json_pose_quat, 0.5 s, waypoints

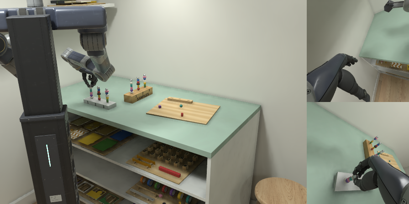R 576 -149 120, 0 0 -100, 34 -94 0, 5, tips 12 37 124, 25 57 125, 5 58 125, -10 43 56, -22 42 51. L 495 183 245, 0 0 -100, -100 0 0, 96, tips 15 12 123, 21 -106 124, 4 -106 125, -13 -107 122, -28 -104 102. Base. Camera -1255 -245 683, 92 -15 -36, -17 -98 -2
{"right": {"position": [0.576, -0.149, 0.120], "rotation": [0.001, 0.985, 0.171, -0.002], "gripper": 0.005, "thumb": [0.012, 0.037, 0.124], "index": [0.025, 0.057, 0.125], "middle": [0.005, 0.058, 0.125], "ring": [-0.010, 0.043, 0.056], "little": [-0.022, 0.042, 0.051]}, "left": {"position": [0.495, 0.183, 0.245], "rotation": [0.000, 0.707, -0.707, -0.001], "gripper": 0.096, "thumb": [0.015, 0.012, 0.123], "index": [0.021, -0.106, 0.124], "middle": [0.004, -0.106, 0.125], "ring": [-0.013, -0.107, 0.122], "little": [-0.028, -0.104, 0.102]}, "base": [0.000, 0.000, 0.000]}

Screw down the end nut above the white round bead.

{"right": {"gripper": 0.018, "thumb": [0.014, 0.031, 0.124], "index": [0.024, 0.064, 0.125], "middle": [0.005, 0.064, 0.125], "ring": [-0.010, 0.042, 0.059], "little": [-0.022, 0.041, 0.054]}, "left": {"position": [0.496, 0.183, 0.245]}, "base": [-0.001, -0.001, -0.001]}
